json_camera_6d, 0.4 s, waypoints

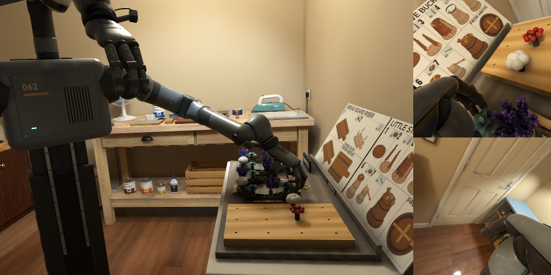R -154 -97 584, 7 97 21, 57 14 -81, 96, tips 17 -13 122, 29 106 123, 6 107 125, -18 107 121. L 267 161 1005, 8 97 23, -84 -6 53, 51, tips 17 -13 123, 27 -80 125, 6 -80 125, -13 -41 66. Base. Camera 449, -7 -97 -21
{"right": {"position": [-0.154, -0.097, 0.584], "rotation": [0.820, -0.174, 0.545, 0.568, 0.140, -0.811], "gripper": 0.096, "thumb": [0.017, -0.013, 0.122], "index": [0.029, 0.106, 0.123], "middle": [0.006, 0.107, 0.125], "ring": [-0.018, 0.107, 0.121]}, "left": {"position": [0.267, 0.161, 1.005], "rotation": [-0.533, 0.232, -0.814, -0.843, -0.060, 0.535], "gripper": 0.051, "thumb": [0.017, -0.013, 0.123], "index": [0.027, -0.080, 0.125], "middle": [0.006, -0.080, 0.125], "ring": [-0.013, -0.041, 0.066]}, "base": [0.000, 0.000, 0.000]}

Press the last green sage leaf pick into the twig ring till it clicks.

{"right": {"position": [-0.154, -0.097, 0.584], "rotation": [0.820, -0.175, 0.544, 0.568, 0.140, -0.811], "gripper": 0.096, "thumb": [0.017, -0.013, 0.122], "index": [0.029, 0.106, 0.124], "middle": [0.006, 0.107, 0.125], "ring": [-0.018, 0.107, 0.121]}, "left": {"position": [0.259, 0.128, 0.999], "rotation": [-0.533, 0.232, -0.814, -0.843, -0.060, 0.535], "gripper": 0.046, "thumb": [0.017, -0.018, 0.123], "index": [0.026, -0.076, 0.125], "middle": [0.006, -0.076, 0.125], "ring": [-0.013, -0.041, 0.067]}, "base": [0.000, 0.000, 0.001]}
